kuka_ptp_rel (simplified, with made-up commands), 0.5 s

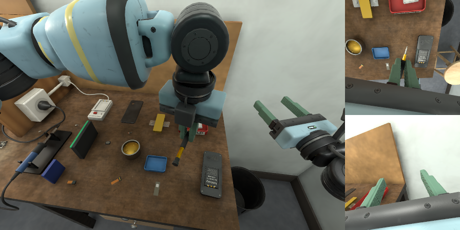R joints 133 65 -120 132 -31 -51 -65, 580 -217 145, 94 34 0, 34 -94 0, 76. L joints 137 15 -86 102 102 -94 72, 451 5 136, 0 0 -100, -27 -96 0, 9. Torso joints 270. Base. Head 8 45. Camera 235 11 413, 70 10 -71, 14 -99 0

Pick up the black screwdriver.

R: PTP_REL {A1 -2.76, A2 -13.74, A3 2.88, A4 3.03, A5 6.68, A6 -15.60, A7 -4.91}
R: GRIP(48.9)
L: PTP_REL {A1 3.92, A2 -5.99, A3 -0.18, A4 -18.46, A5 2.48, A6 -3.59, A7 5.62}
L: GRIP(0.0)
